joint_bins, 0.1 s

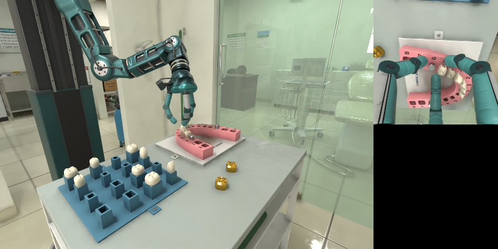R joints -28 15 96 -38 -89 -126, 476 127 125, 2 -6 -100, -84 54 -5, 33, tips 0 -24 152, 22 12 153, -22 12 152. Torso joints 825. Base. Camera 875 -359 321, -58 75 -32, 79 61 -2

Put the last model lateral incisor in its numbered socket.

142 129 126 135 137 116 57 128 128 128 128 128 128 128 128 128 128 128 128 128
